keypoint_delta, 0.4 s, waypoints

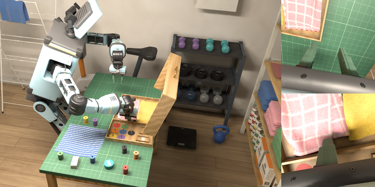R -20 1254 1483, 7 94 34, 98 -1 -17, 0. L -111 1116 1738, 1 100 1, -98 1 17, 46. Base. Camera 1280, 3 57 82, 100 -4 0

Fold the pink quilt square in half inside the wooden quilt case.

R513501499495500501504500499 L500500500 B500500500
